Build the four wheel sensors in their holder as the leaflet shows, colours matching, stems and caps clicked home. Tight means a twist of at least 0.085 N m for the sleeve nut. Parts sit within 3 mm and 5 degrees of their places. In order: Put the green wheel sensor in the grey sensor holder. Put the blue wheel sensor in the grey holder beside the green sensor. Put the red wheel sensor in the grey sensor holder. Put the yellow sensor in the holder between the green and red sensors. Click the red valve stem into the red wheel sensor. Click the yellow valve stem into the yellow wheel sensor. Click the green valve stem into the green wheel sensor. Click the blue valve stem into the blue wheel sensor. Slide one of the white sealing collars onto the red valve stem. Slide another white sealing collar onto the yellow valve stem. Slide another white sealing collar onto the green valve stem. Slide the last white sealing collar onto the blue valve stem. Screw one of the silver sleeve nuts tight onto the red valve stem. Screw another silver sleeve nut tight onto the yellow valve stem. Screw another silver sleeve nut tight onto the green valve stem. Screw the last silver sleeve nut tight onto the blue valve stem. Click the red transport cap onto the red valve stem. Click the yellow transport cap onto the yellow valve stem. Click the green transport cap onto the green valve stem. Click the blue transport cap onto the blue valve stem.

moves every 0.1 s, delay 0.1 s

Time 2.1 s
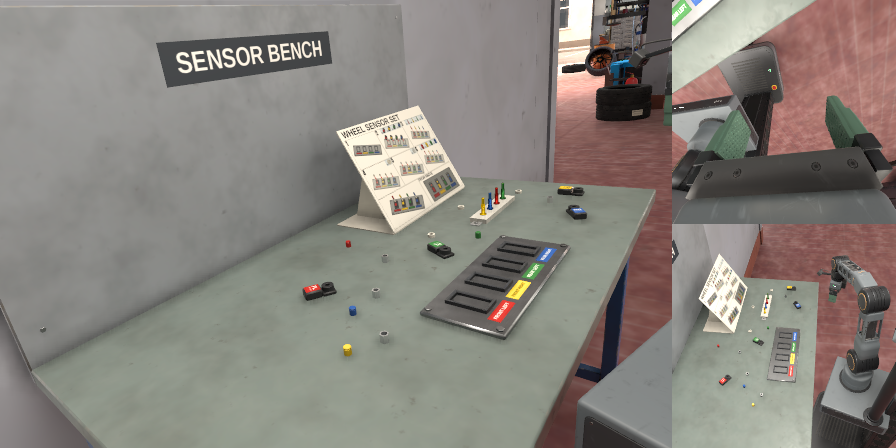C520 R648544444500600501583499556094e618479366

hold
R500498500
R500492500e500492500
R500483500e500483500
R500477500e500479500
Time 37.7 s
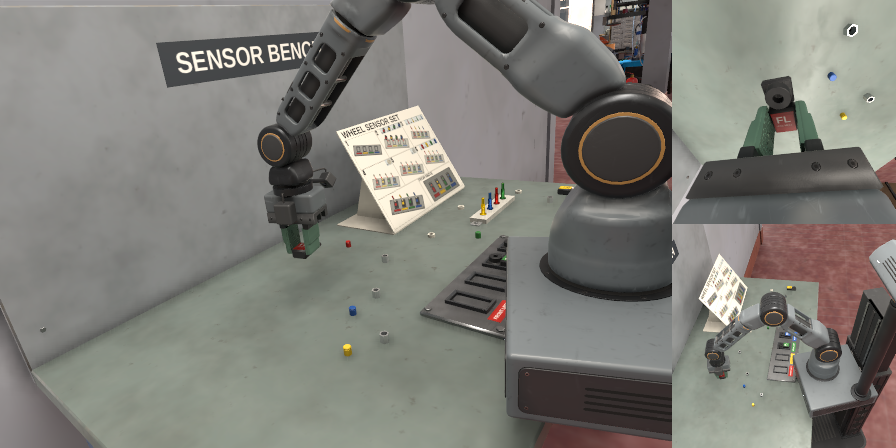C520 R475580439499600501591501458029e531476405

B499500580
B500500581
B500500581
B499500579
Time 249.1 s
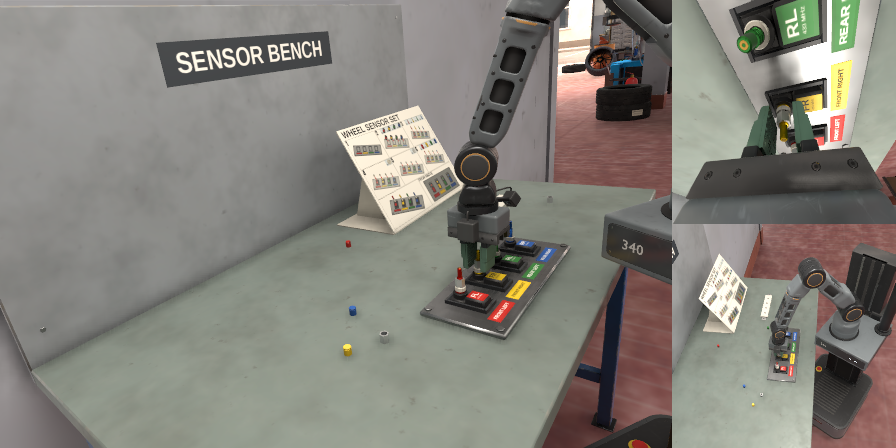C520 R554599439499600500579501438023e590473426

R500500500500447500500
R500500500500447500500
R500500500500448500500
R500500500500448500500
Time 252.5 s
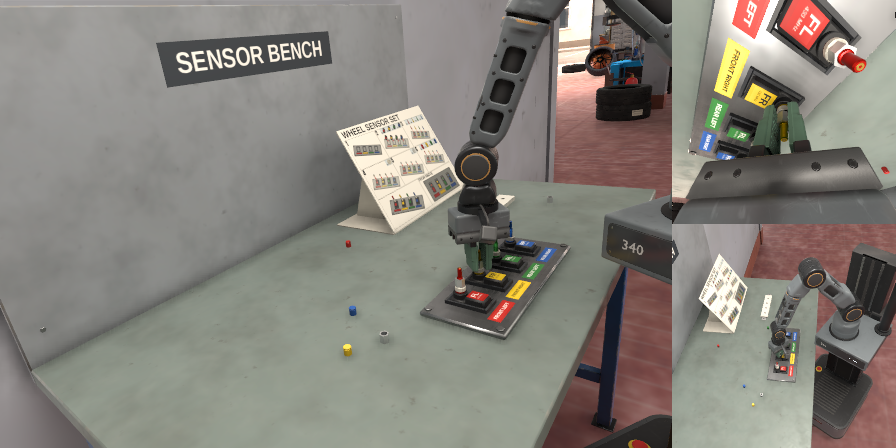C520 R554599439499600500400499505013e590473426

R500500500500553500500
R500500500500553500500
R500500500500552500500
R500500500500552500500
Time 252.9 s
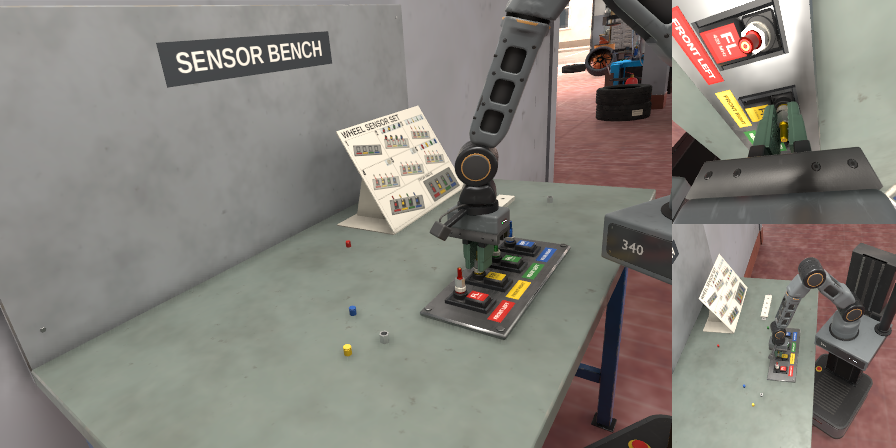C520 R554599439499600501434499576013e590473426

R500500500500552500500
R500500500500552500500
R500500500500552500500
R500500500500552500500
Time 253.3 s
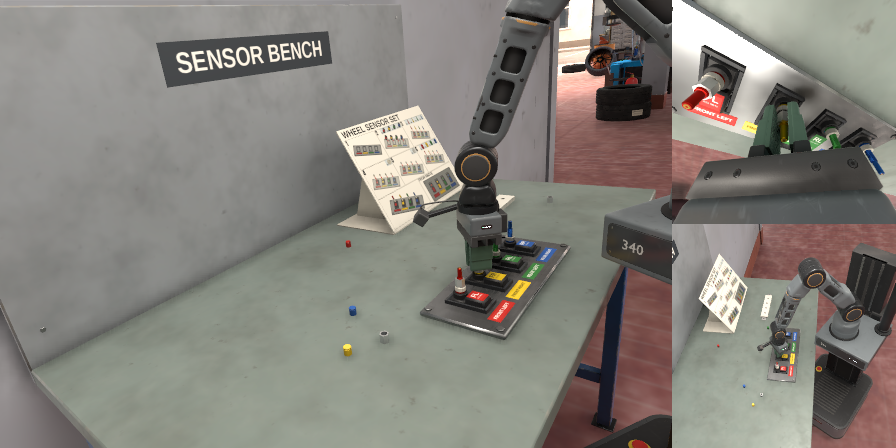C520 R554599439499600501509499600013e590473426

R500500500500553500500
R500500500500553500500
R500500500500552501500
R500500500500552501500
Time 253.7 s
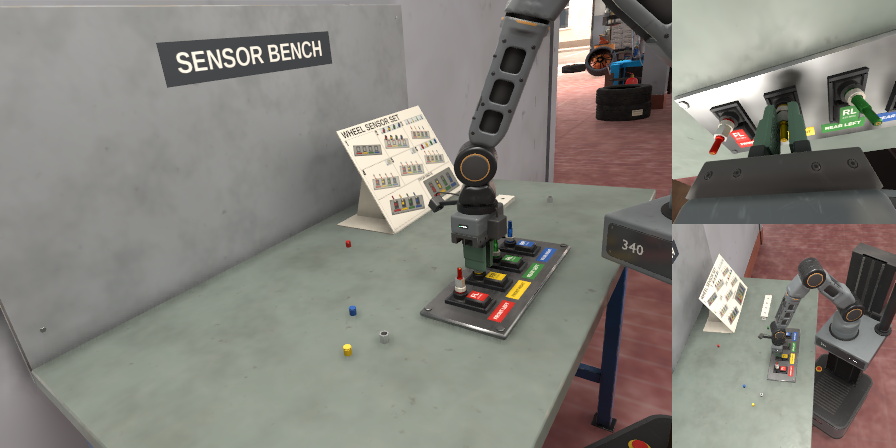C520 R554599439500600501578500563013e590473426

R500500500500553500500
R499500500500553500500
R499500499500552500500
R500500500500552500500
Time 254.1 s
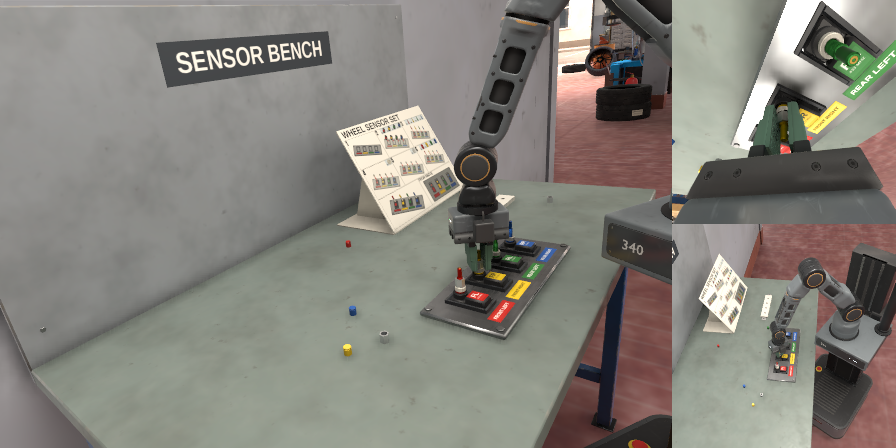C520 R554599439499600501599501487013e590473426

R500501500500552500500
R500500500500553500500
R500500500500553500500
R500501500500550500500
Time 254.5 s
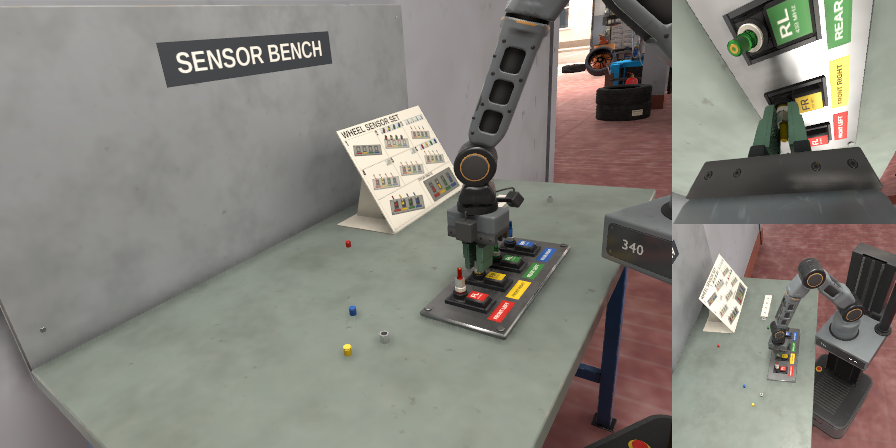C520 R554599439500600500559500419013e590473426

R500500500500479500500
hold
hold
hold
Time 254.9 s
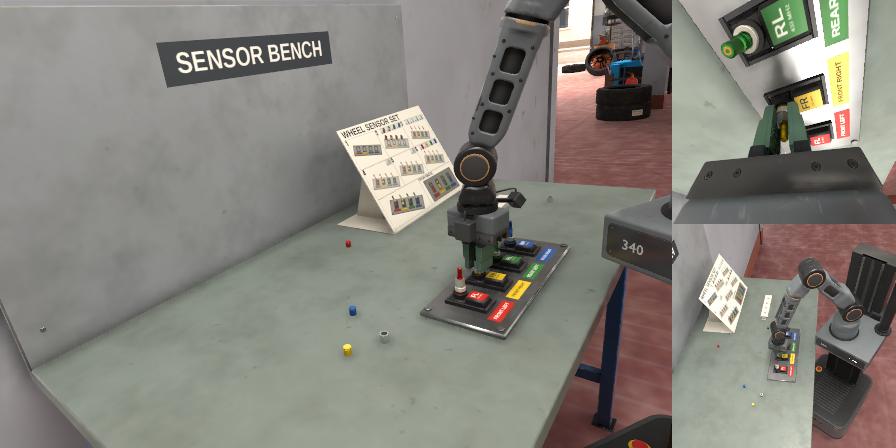C520 R554599439500600500565500424013e590473426

hold
R500500500500518500500
R500500500500533500500
R500500500500523500500
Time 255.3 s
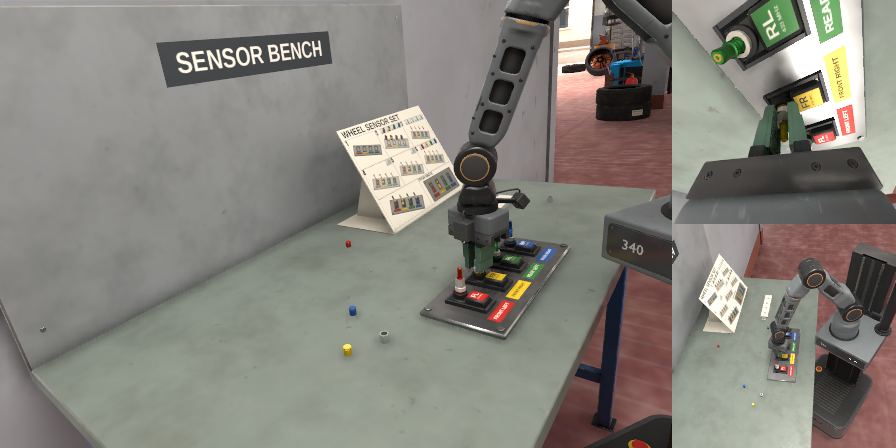C520 R555599439500600500551500414013e590473426

R500500500500508500500
hold
hold
R499500500500500500510
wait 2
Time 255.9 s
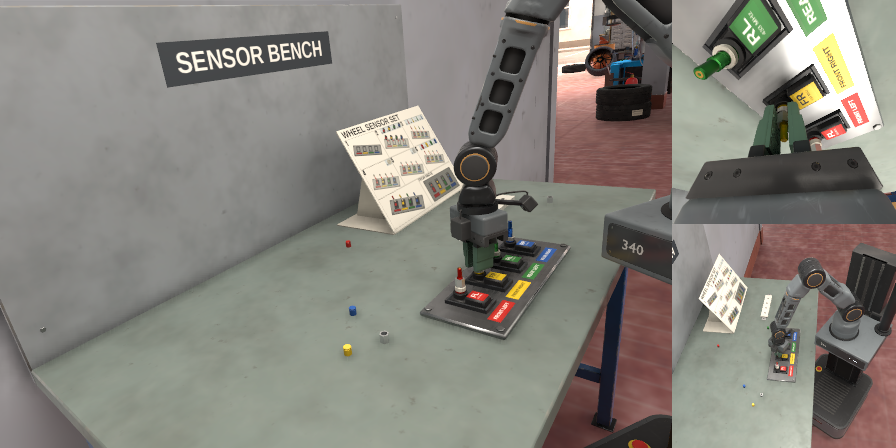C520 R555599439500600500539500408013e590473426

hold
hold
hold
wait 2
R501497500
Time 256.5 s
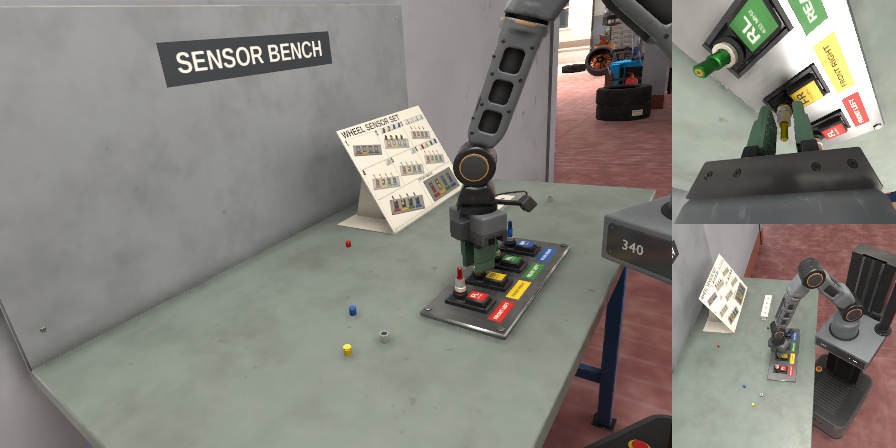C520 R554599439500600500539500408023e590473426

R501492500500500500507
R501480501
R502469503500498500500
R508469510500491500500
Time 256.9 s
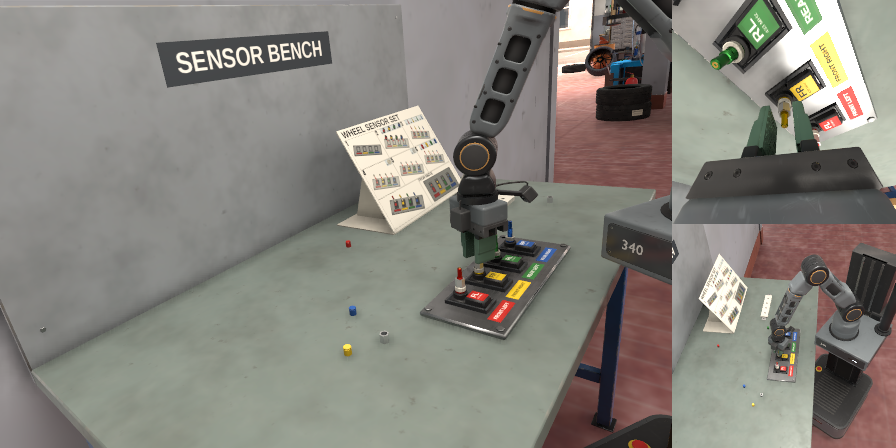C520 R555593439499600500539500408023e593470425

R515475520500484500500
R521485531500477500500
R527494538500471499500
R530499542500468499500
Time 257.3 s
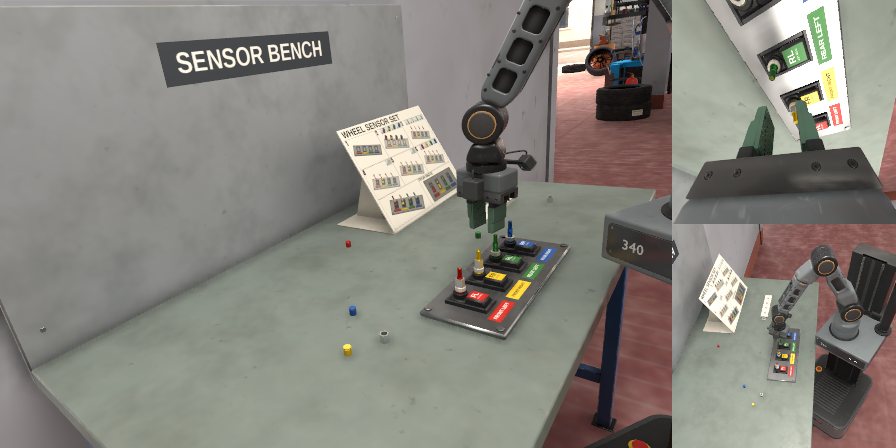C520 R561583447499600500559501419030e604464426

R531500543500466500500
R531500543500466500500
R531500543500466500500
R531501543500466500500
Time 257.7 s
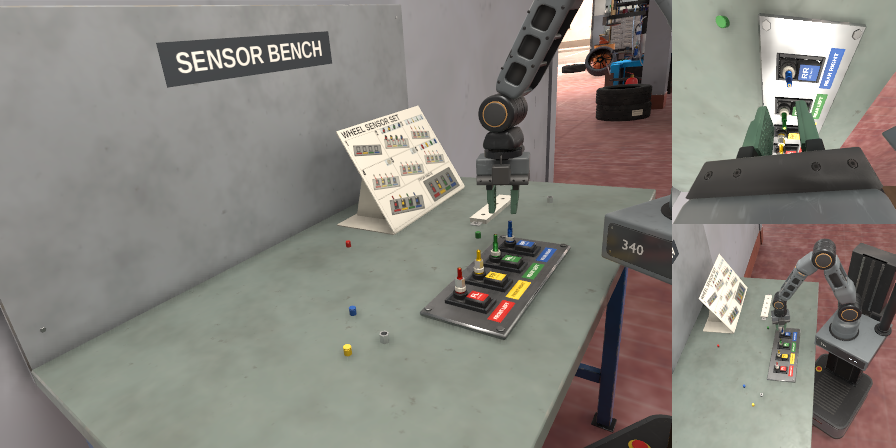C520 R577583468499600500593501464030e611463433

R531501543501467500500
R530501543501467499500
R530503543501467499500
R531507543500467500500
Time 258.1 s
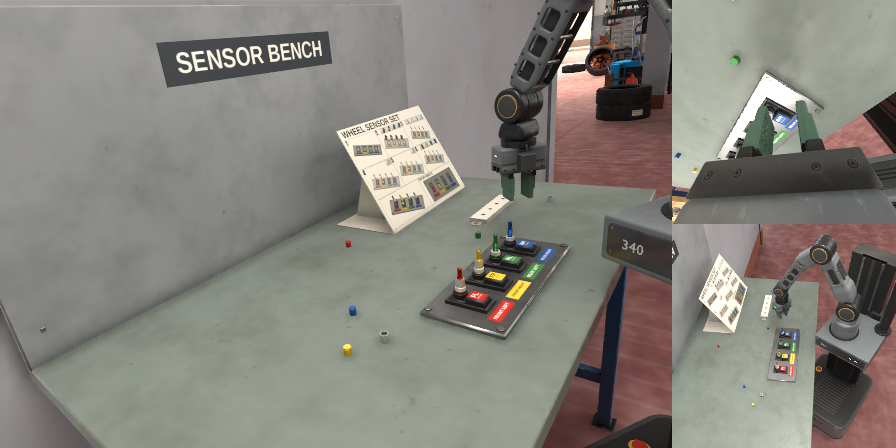C520 R592583487500600500599500515030e617465442

R531510543500467500500
R530511543501467500500
R530512542501467500500
R530512542501467499500
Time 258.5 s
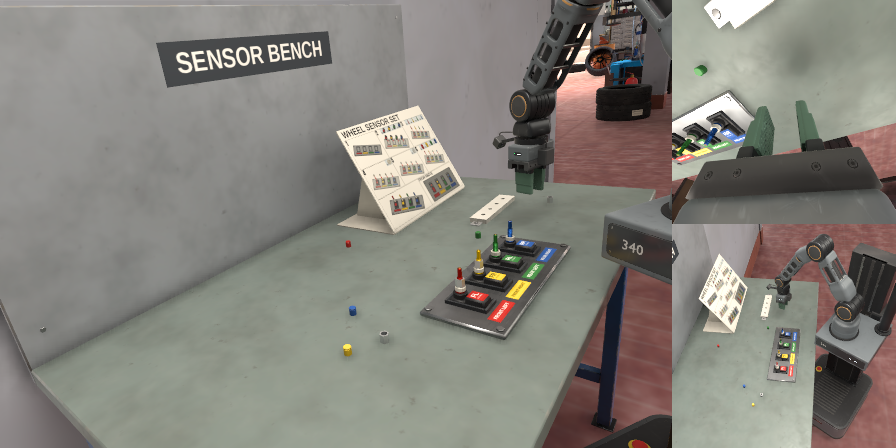C520 R606587505499600500579501561030e622470454

R530512543501467499500
R530513543501467500500
R530513542500467500500
R529513542500468500500
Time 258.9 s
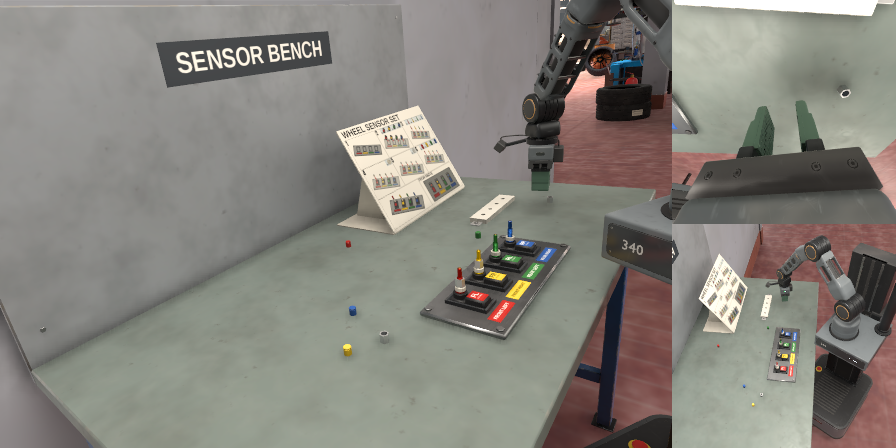C520 R620592523499600500540500592030e628479465

R528513540501470500500
R522514531501476500500
R515514521501483500500
R507511512501491499500
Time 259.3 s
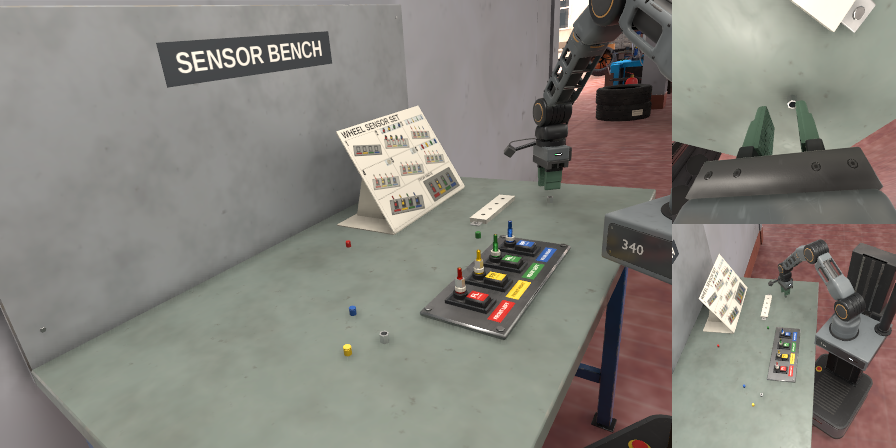C520 R631597537499600500503500600030e635490474

R503506505501497499500
hold
R500501500
hold
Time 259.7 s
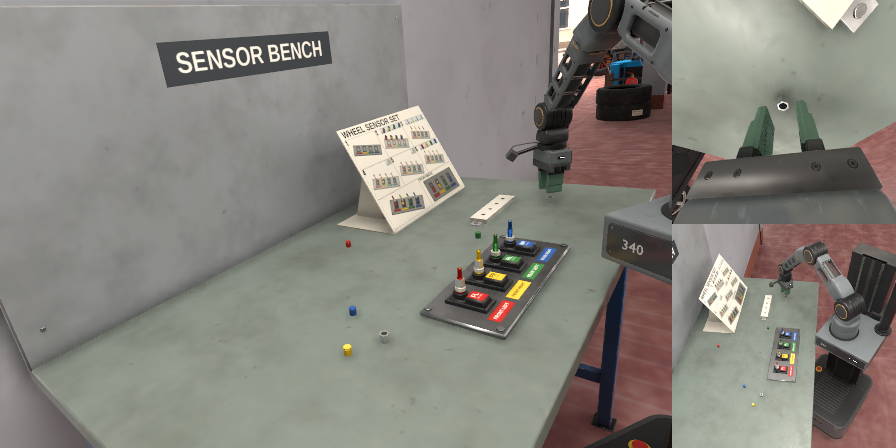C520 R633600540500600501494499600030e636494476

hold
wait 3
R500502500
R500506500500499500500
R500512499500498501500
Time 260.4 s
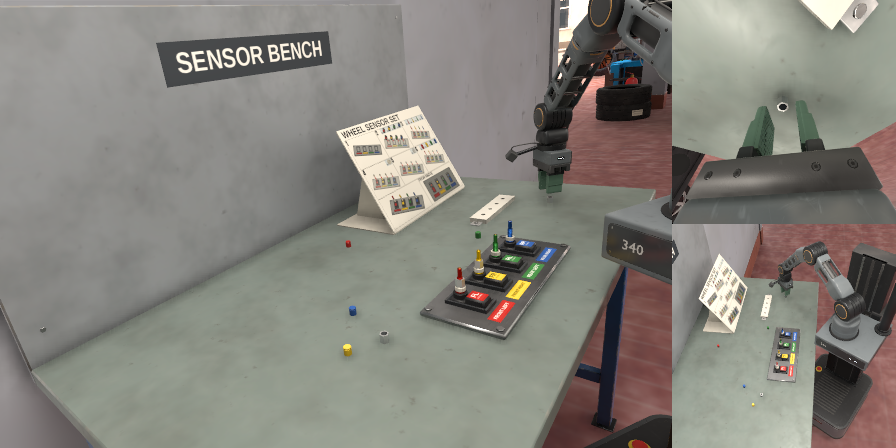C520 R633601540500600501495499600030e636494477

R500517499500498501500
R500514500
R500509500500499500500
R500504499
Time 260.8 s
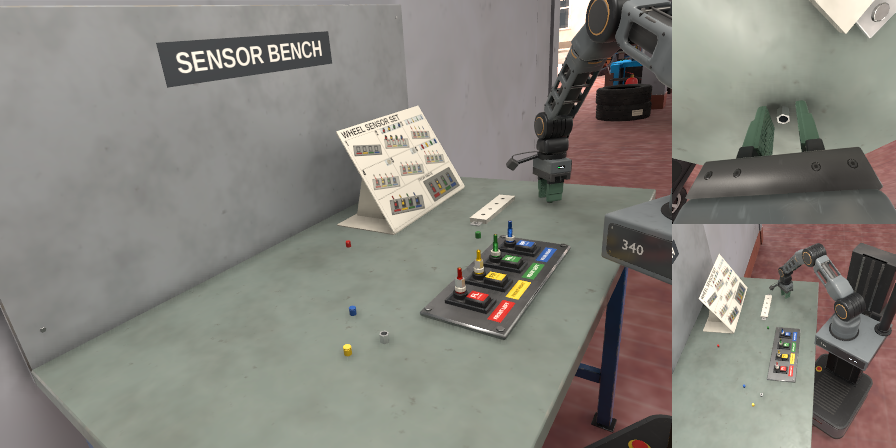C520 R633606540499600501492499600030e636498479

hold
hold
R500500500500500500470
hold
hold
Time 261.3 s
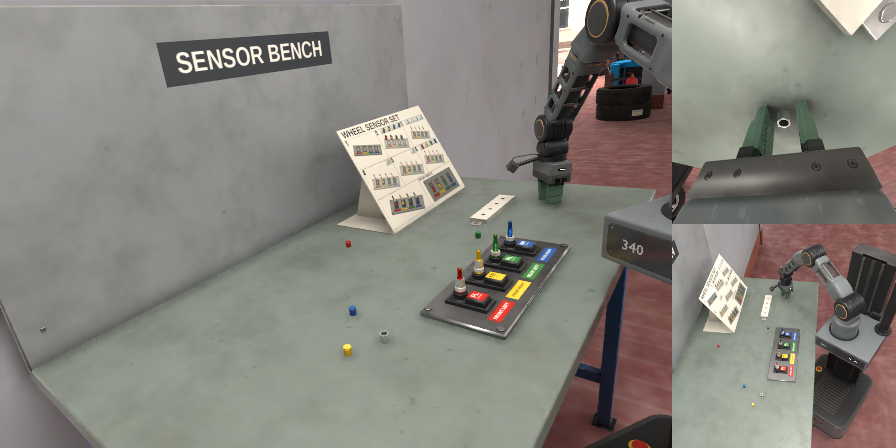C520 R633608540499600501491499600030e636498479

hold
hold
hold
hold
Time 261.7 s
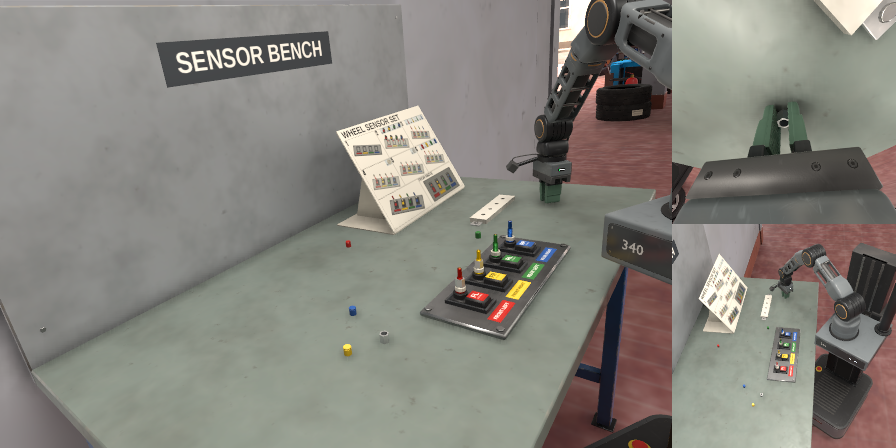C520 R633608540499600501492499600013e636499479

hold
R500496500
R499491499
R496482495500498500500
R492474490500495500500
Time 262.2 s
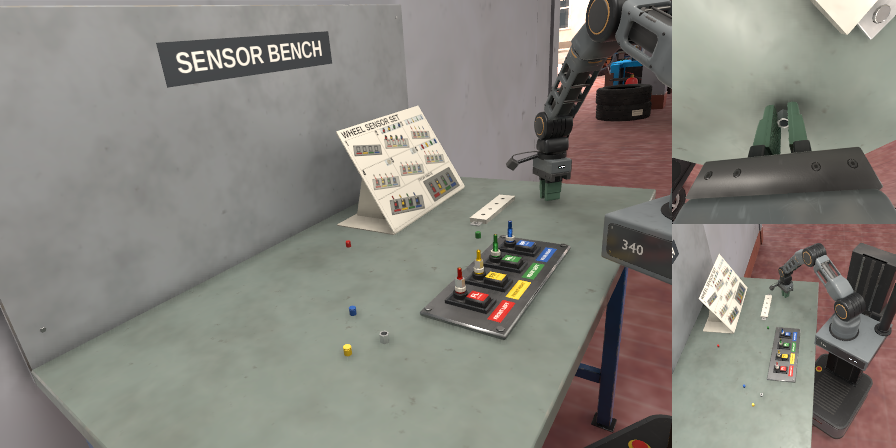C520 R633605539499600501491499600013e636497478

R485474480500490499500
R479479470499485499500
R474483464499483500500
R473484462500482501500
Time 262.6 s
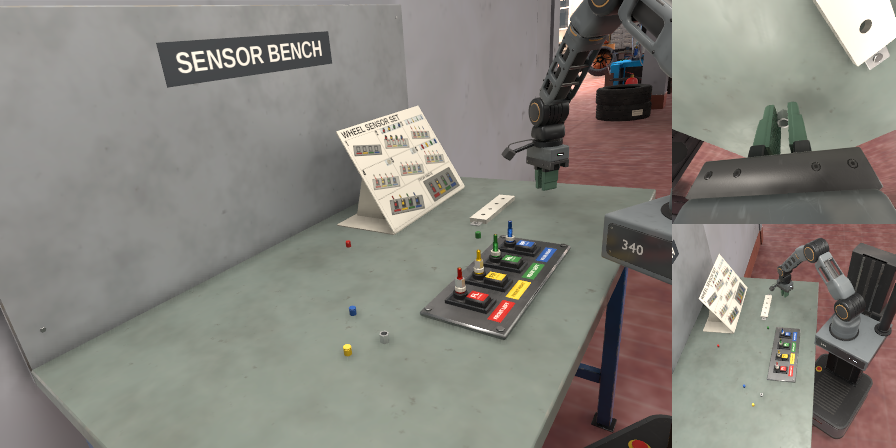C520 R625595529500600501473499596013e632486471

R473485461500481500500
R472486461499481500500
R472486462499481500500
R472485462499481500500
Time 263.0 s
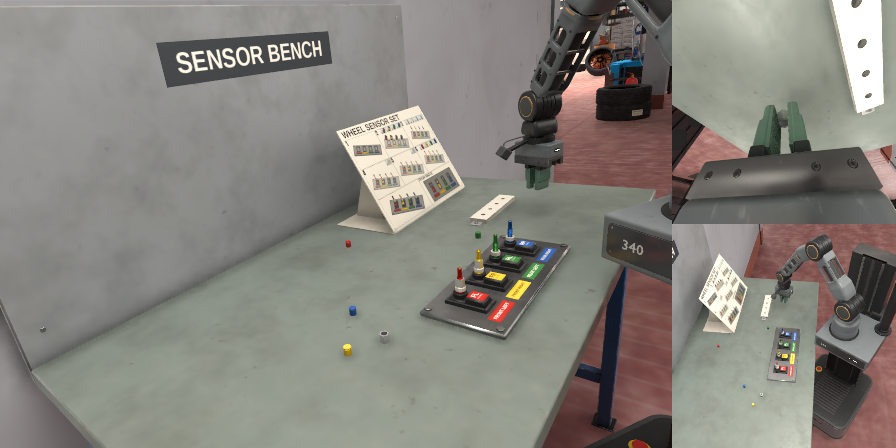C520 R612588512500600501447499585013e626475460

R472486461500481500500
R472488461500481500500
R472492462499481500500
R472496462499481500500
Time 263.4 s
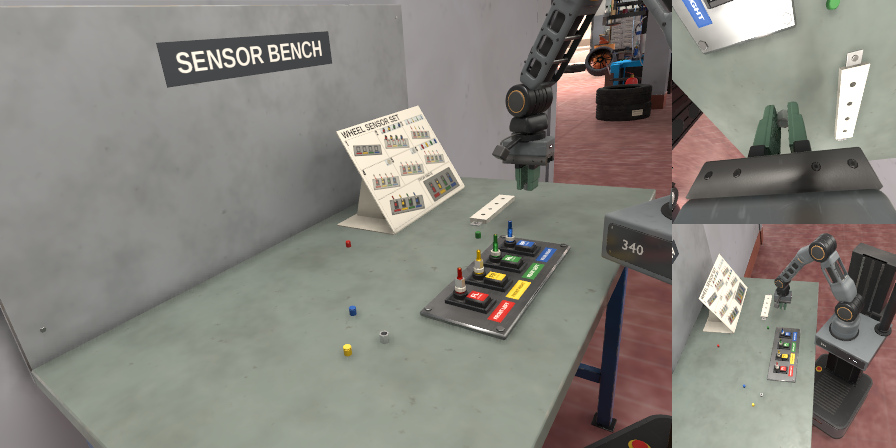C520 R599582496500600501425499566013e621467448

R472498461499482501500
R472498461499482501500
R472498462500481500500
R472498462500481500500
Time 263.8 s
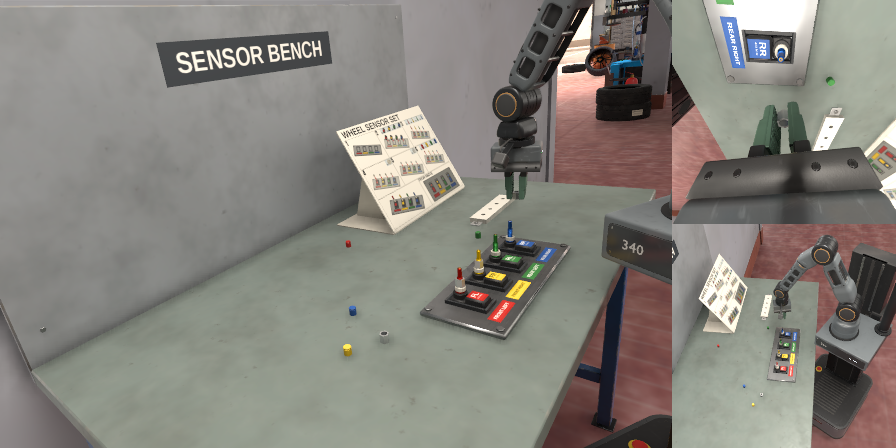C520 R586581479500600501409500542013e616463439

R472499461499481500500
R472499462499481501500
R474501465499483501500
R477505469499485500500
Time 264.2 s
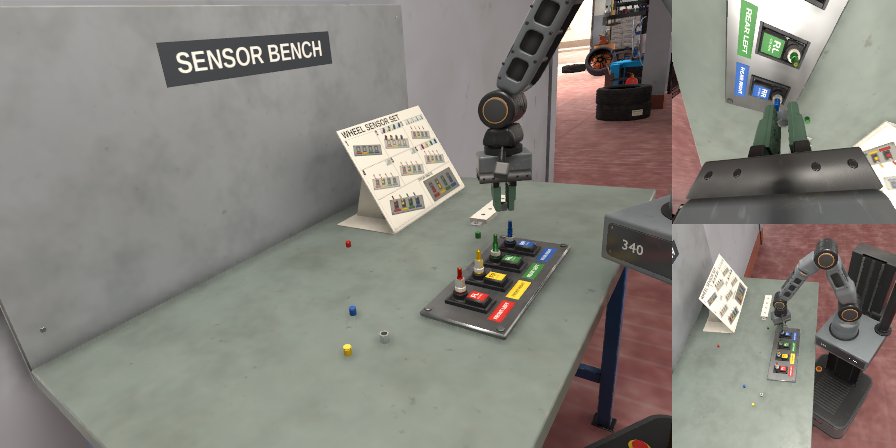C520 R573581462500600501401500514013e612462431

R484511479500490500500
R491514490500495500500
R496511496
R499507499500499501500
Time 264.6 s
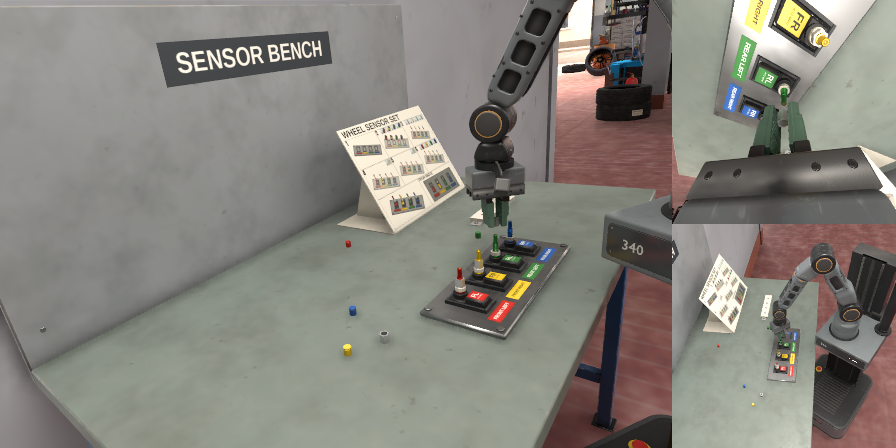C520 R567585454500600501400500501013e606464429

hold
hold
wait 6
R500501500
R501502500
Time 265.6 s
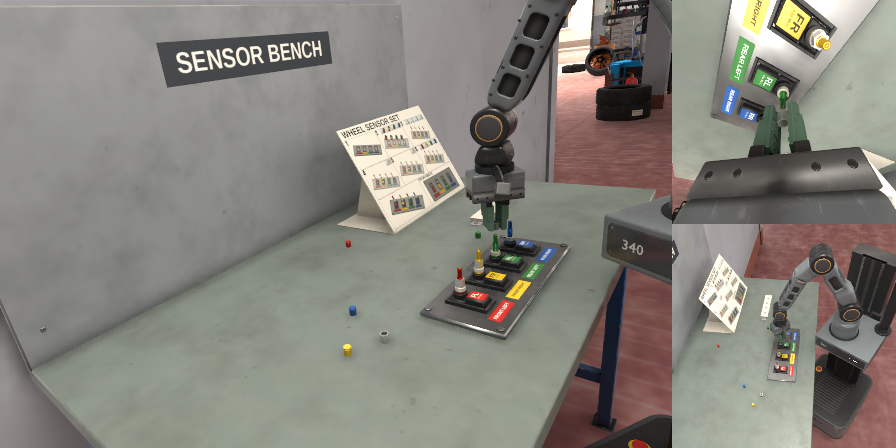C520 R567586454499600501400499501013e605464430

R501504500
R500505500
R499505500
R500505500
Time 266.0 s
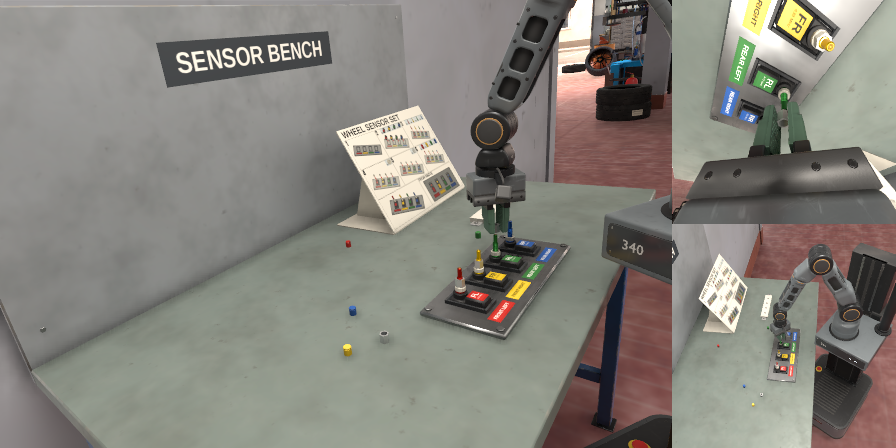C520 R567588454499600501400499501013e604465431

R500506500
R500506500
R500505500
R500505500
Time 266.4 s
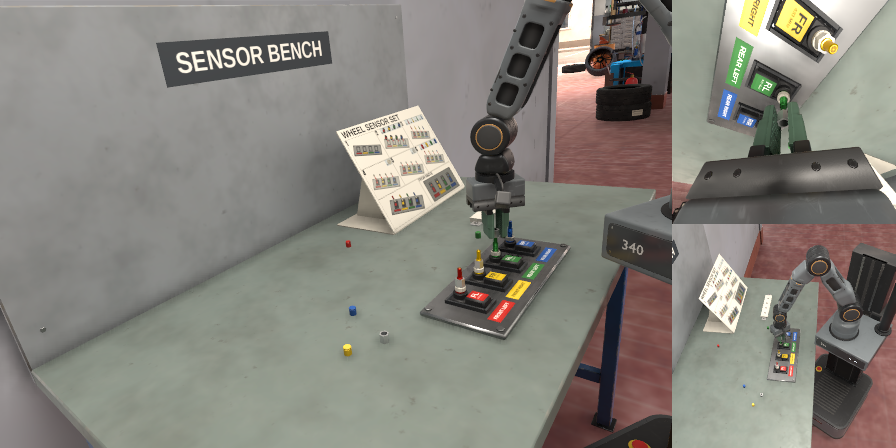C520 R567591454499600501400499501013e602467432

R500505500
R500506500
R500505500
R500505500
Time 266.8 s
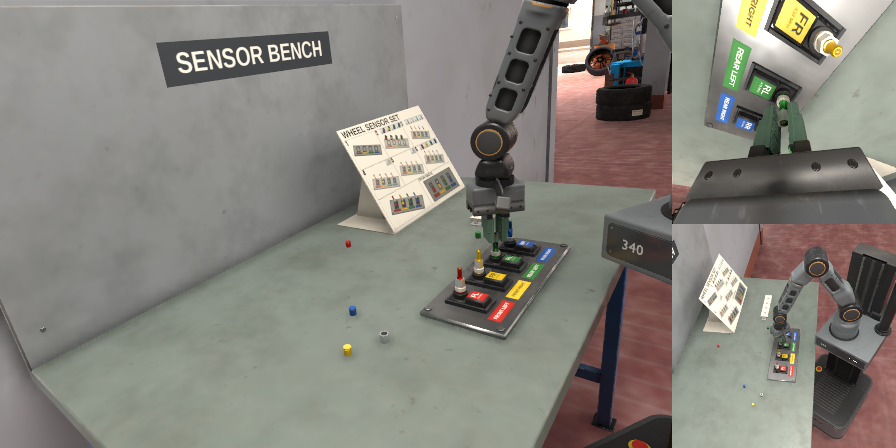C520 R567593454499600501400499501013e600468433

R500506500
R500506500
R500505500
R500504500
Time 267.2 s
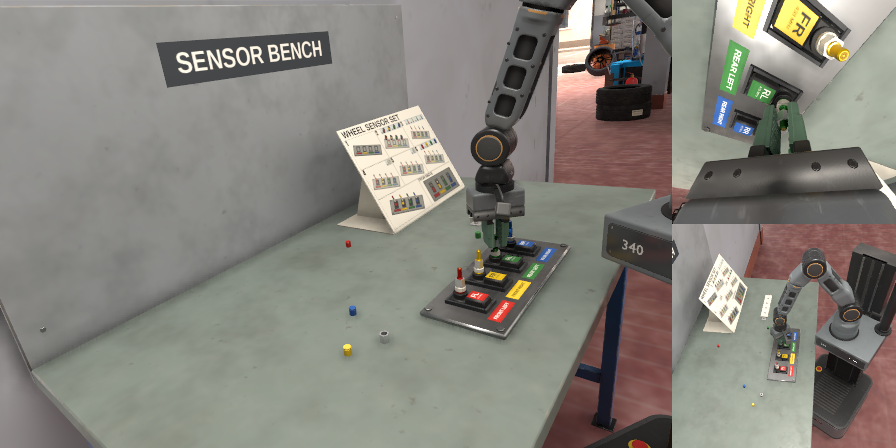C520 R567596454499600501400499501013e598470434

R500503500
R500503500
R500502500
hold
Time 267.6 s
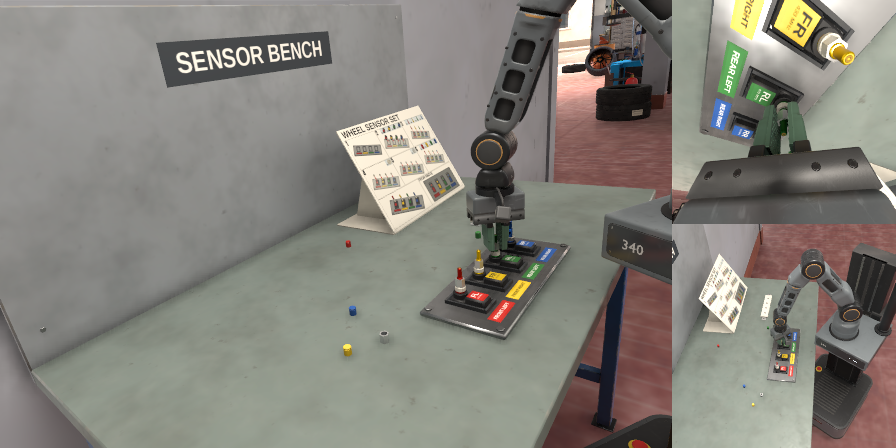C520 R567597454499600501400499501013e597471435

R500500500
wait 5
R500500500500522500500
R500500500500543500500
R500500500500550500500
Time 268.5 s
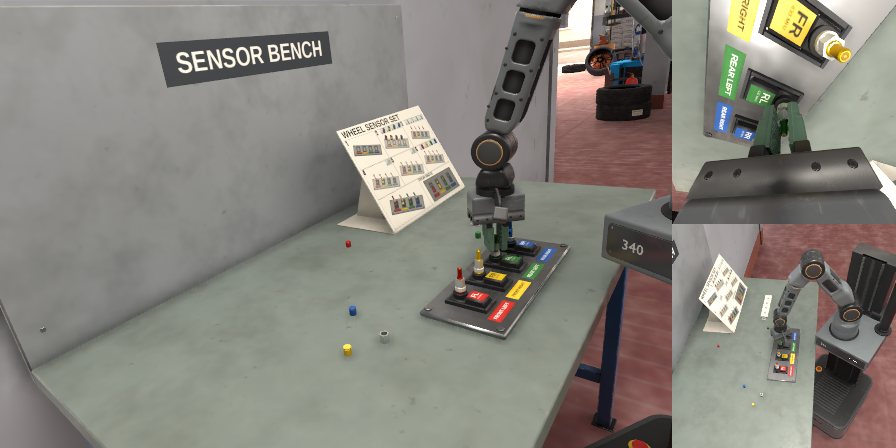C520 R567597454499600501401499515013e597471435

R500500500500550500500
R500500500500550500500
R500500500500548499500
R500500500500536499500
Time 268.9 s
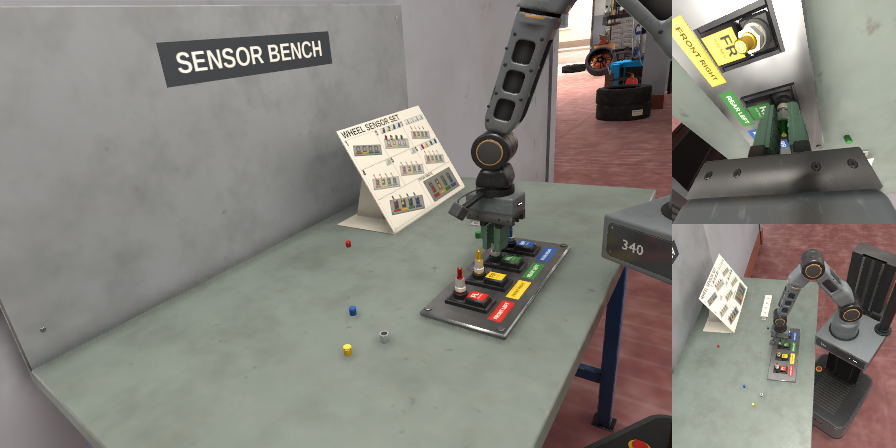C520 R567597454499600501439499579013e597471435

R500500500500523500500
R500500500500518500500
R500500500500517500500
R500500500500517500500
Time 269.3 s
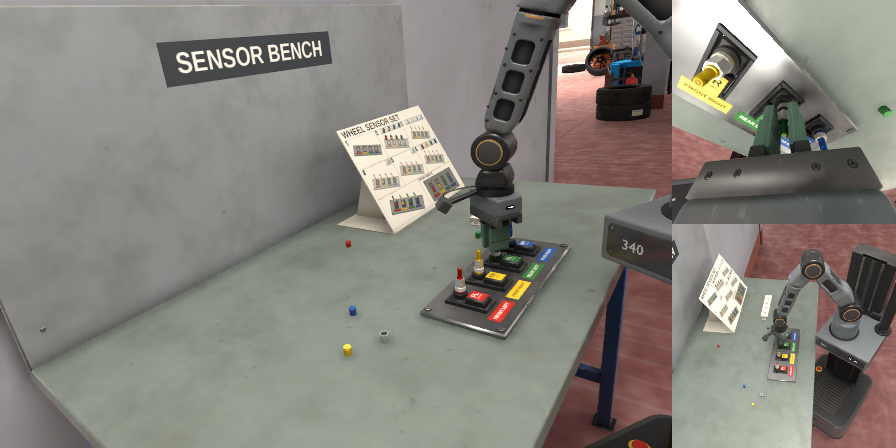C520 R567597454500600500478500598013e597471435

R500500500500519500500
R500500500500531500500
R500500500500544500500
R500500500500549500500
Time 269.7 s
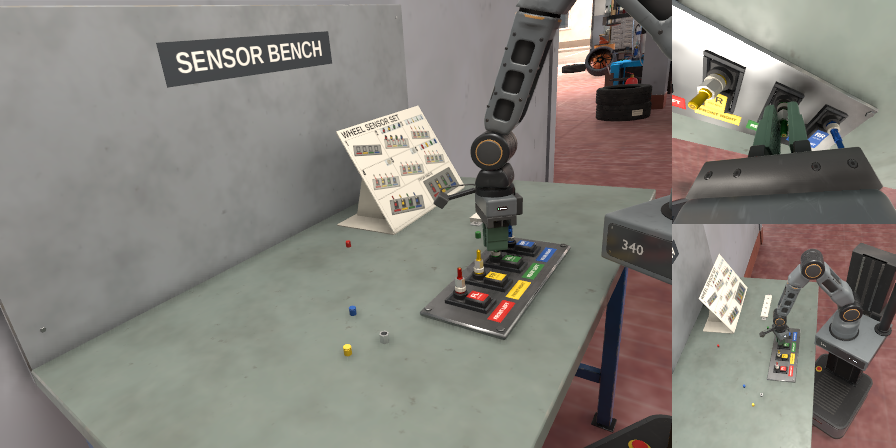C520 R567597454500600500514500599013e597471435

R500500500500550500500
R500500500500550500500
R500500500500551500500
R500501500500551500500
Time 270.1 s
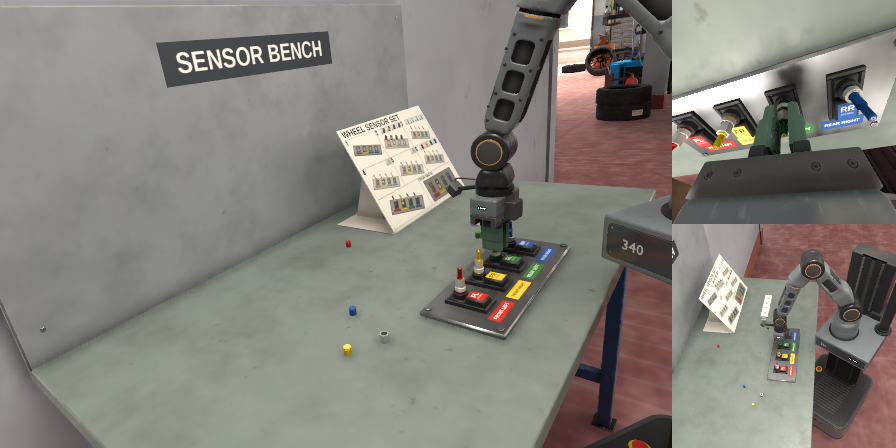C520 R567597454500600500572500569013e597471435

R499501500500550500500
R499500500500550500500
R499500500500551500500
R500501500500551500500
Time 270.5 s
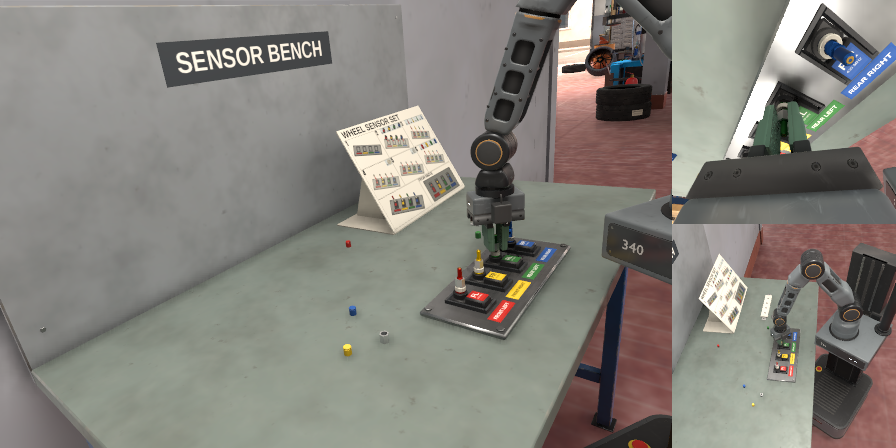C520 R567597454500600500599500489013e597471435

R500501500500550500500
R500500500500550500500
R500500500500551500500
R500501500500551500500
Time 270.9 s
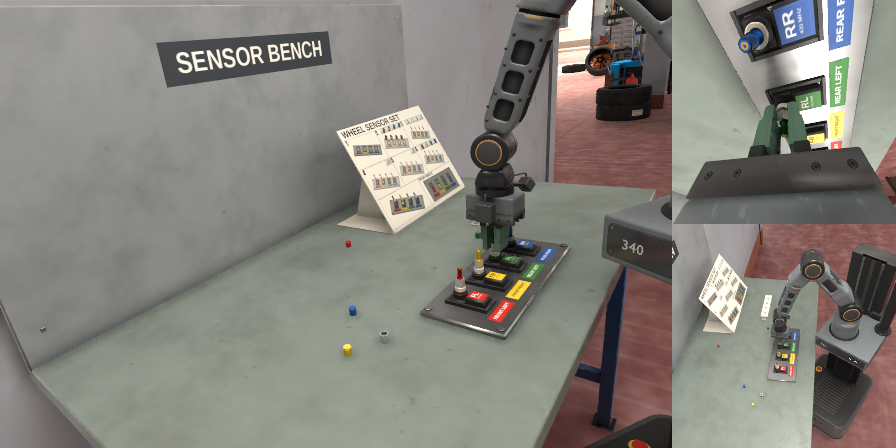C520 R567597454500600500563500423013e597471435

R500501500500550500500
R500501500500550500500
R499501500501547499510
R499501500501529499500
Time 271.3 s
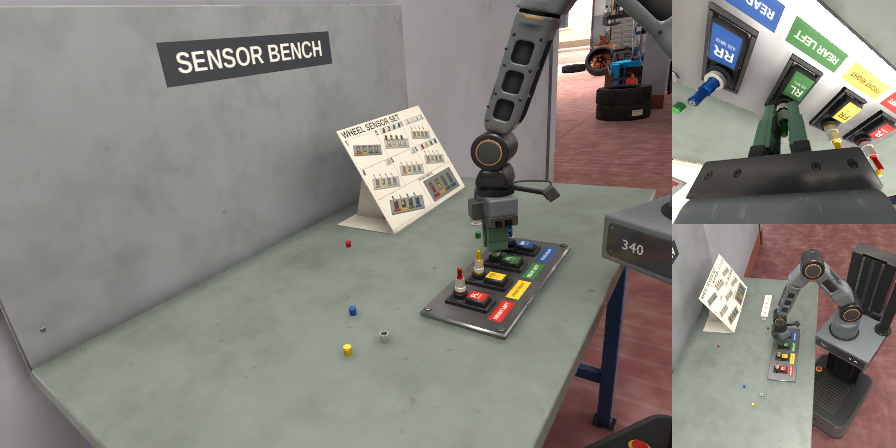C520 R567598454499600500490500400013e597471435

R500500500500510500500
hold
R500500500
hold
